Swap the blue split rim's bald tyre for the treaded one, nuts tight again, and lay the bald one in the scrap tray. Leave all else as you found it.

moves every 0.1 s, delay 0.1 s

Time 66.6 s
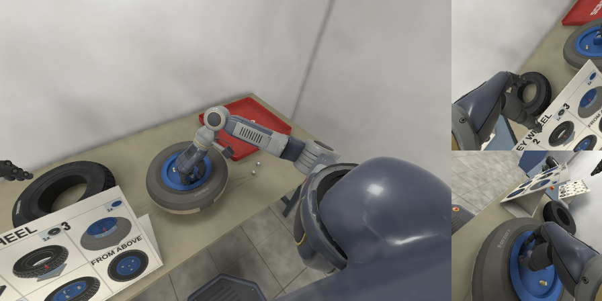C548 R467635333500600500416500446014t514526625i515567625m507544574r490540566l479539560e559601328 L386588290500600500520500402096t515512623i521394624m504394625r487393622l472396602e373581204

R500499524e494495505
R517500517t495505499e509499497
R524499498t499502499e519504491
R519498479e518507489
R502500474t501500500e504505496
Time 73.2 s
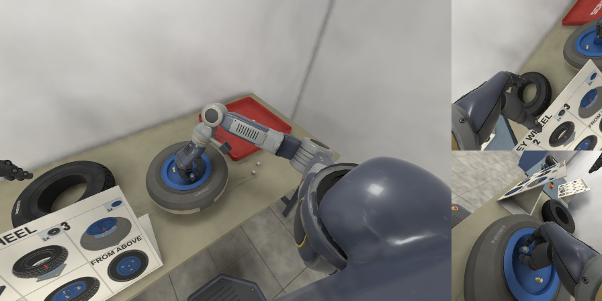C548 R467635336500600500416500446008t515530624i515563626m507543574r490540566l479539560e558601328 L386588290500600500520500402096t515512623i521394624m504394625r487393622l472396602e373581204

Rt500504500i500498500
Rt500504500
Rt500501500i500495499
Rt501505498i502490497m500500499r500500499l500500499
Rt501510497i502486496m500500497r500500497l501500497
Rt501512496i502485495
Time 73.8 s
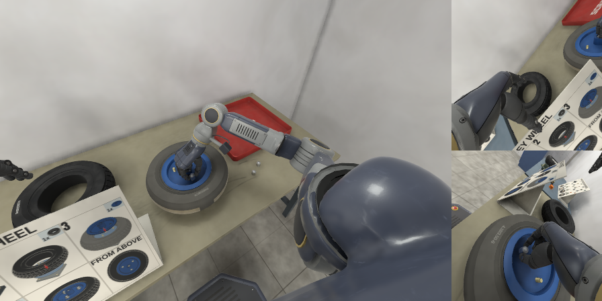C548 R467635336500600500416500446005t515532625i515561626m507544574r490540566l479539559e558601328 L386588290500600500520500402096t515512623i521394624m504394625r487393622l472396602e373581204

R501499499m500500497r500500497
R501497499m500500497r500500497l501500497
R501496500m500500497
R501496500m500500497r500500497
R501494499m500500497r500500497l500500498
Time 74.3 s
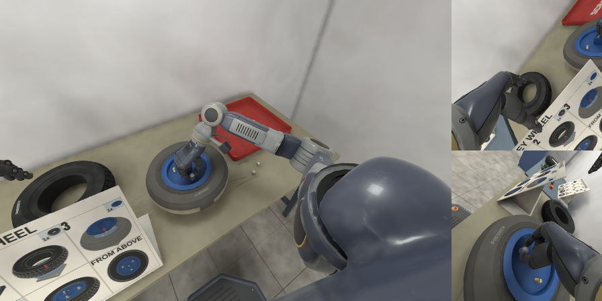C548 R467634336500600500416500446004t515533624i515560626m507544569r491540561l480539555e558600329 L386588290500600500520500402096t515512623i521394624m504394625r487393622l472396602e373581204

R501490499
R501485499m500500497r500501497l500501498
R501478499
R501480499m500500497l500501499e499487507
R501489499e500492504
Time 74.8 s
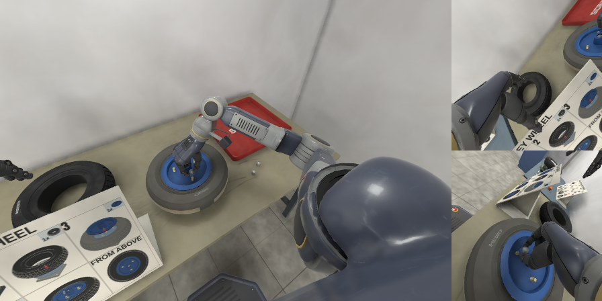C548 R467627336500600500416500446004t515532624i516559626m507544565r491540558l479540552e557598330 L386588290500600500520500402096t515512623i521394624m504394625r487393622l472396602e373581203

Rm500501498r499501499l500501499
hold
hold
hold
R519495504r500502499l500501500
R539491509
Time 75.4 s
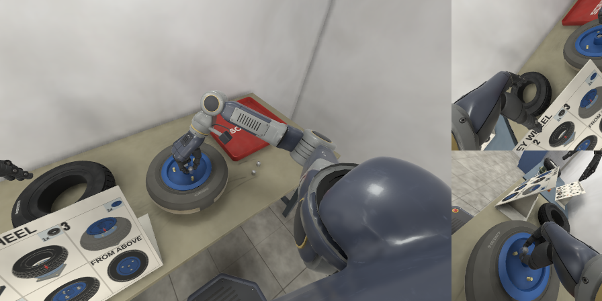C548 R467625336500600500416500446005t515532624i516559626m507545563r490541556l479541551e558596331 L386588290500600500520500402096t515512623i521394624m504394625r487393622l472396602e373581203

R550493511e533500485
R552497511e533500482
R551499511e530501481
R550500511e527501481
R551500511e525500481
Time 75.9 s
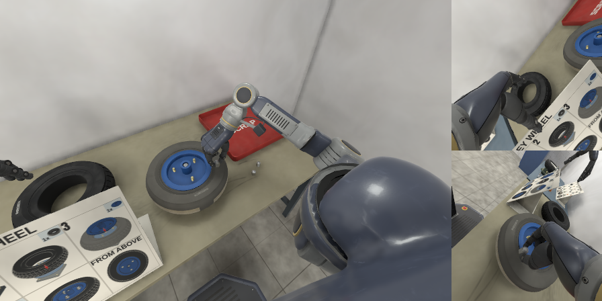C548 R492622342499600500416499446005t515532624i516559626m507545563r490543556l478542551e574597322 L386588290500600500520500402096t515512623i521394624m504394625r487393622l472396602e373581203

R551501511e522499481
R548509510e518502481
R542520509e514506481
R528534506e507512483
R514545503e499518486
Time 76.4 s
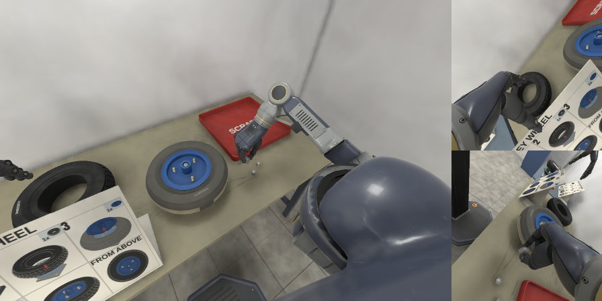C548 R518627348499600500416499446005t515532624i516559626m507545563r490543556l478542551e586598311 L386588291500600500520500402096t515512623i521394624m504394625r487393622l472396602e373581204

R504550501e495520488
R500551499e493519489
R500550499e493517490
R500546499e492515492
R500533499
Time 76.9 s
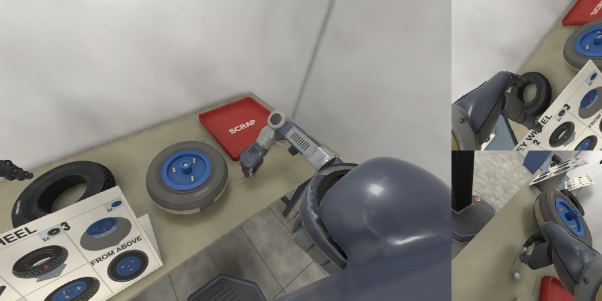C548 R522654349500600499416500446005t515532624i516559626m507545563r490543556l478542551e584608304 L386588291500600500520500402096t515512623i521394624m504394625r487393622l472396602e373581204

R500518499
R500507499501500500500t502512497
hold
hold
hold
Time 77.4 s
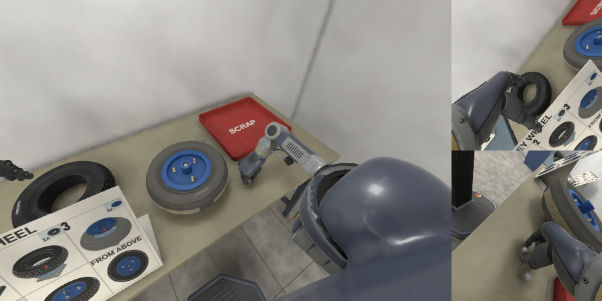C548 R521664349500600500416500446005t515532624i516559626m507545563r490543556l478542551e581612302 L386588291500600500520500402096t515512623i521394624m504394625r487393622l472396602e373581204

Rt501507498i501494498
Rt499500500i500499500
Rt500498500i500501500
Rt500497500i500502500
Rt500496500i499504500
Rt500493500i499509500m500500502r500499502l500499501
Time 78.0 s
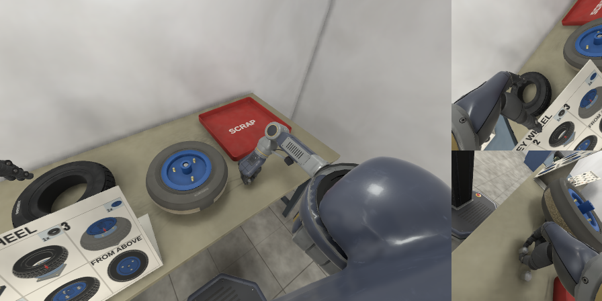C548 R521664349500600500416500446008t515530625i516561626m507545563r490543556l478542551e581612302 L386588291500600500520500402096t515512623i521394624m504394625r487393622l472396602e373581204

Rm500500504r500497503l501498505
Rt500496500m500500505r500498506l500499503
Rt500499500m499499508r500499504l501498506
Rr500500503
Rm499500503r500500502
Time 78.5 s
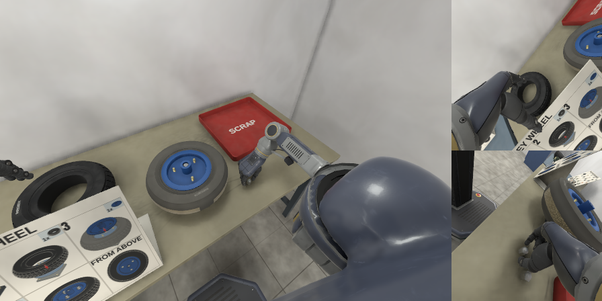C548 R521664349500600500416500446019t515523625i515570626m507545567r490540560l478541555e581612302 L386588291500600500520500402096t515512623i521394624m504394625r487393622l472396602e373581204

Rm500500502r500500502l500500502
R501494499m500500502r500500502
R501484499r500500502
R500470499m500500502r500500502
R500457499r500500502e508485509
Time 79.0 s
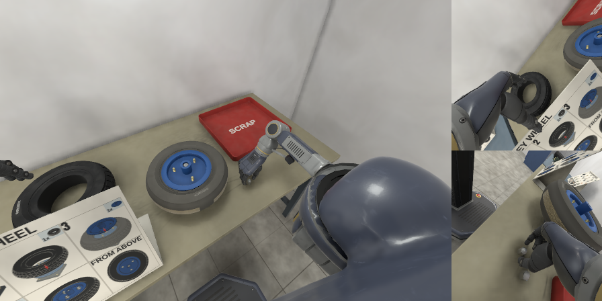C548 R522661349500600500416500446018t515523625i515570626m506544573r490540564l479539559e582611302 L386588291500600500520500402096t515512623i521394624m504394625r487393622l472396602e373581204

R500450499e509481511
R500449499e507480512
R495451499e503480515
R485453498e498481519
R473463498
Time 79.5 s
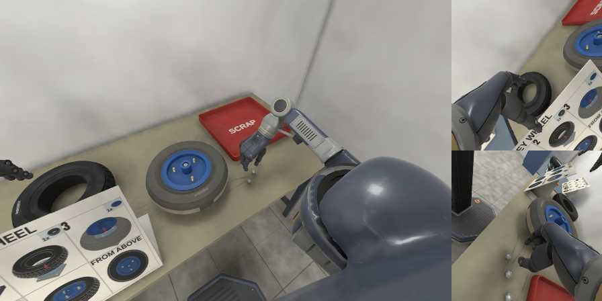C548 R521635349500600501416500446018t515523625i515570626m506543574r490540566l479539559e586601308 L386588291500600500520500402096t515512623i521394624m504394625r487393622l472396602e373581204

R460479497
R452491497
R449497497e474495525
R449499497e472494524
R450500496e469496522
